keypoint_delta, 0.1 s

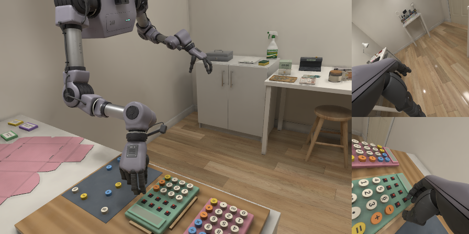R -142 510 613, 0 100 0, -11 0 -99, 28, tips 15 25 124, 22 68 125, 5 68 125, -11 40 65, -27 38 59. L 112 386 1453, 0 100 0, -92 0 40, 96, tips 15 12 123, 26 -105 124, 5 -106 125, -16 -106 122, -40 -102 103. Base. Camera 588, -3 42 91, 100 8 0

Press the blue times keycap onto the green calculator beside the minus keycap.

R456503512503500499498500499t500500500i500500500m500500500r500500501l500500500 L500500500500500500500500500 B500500500
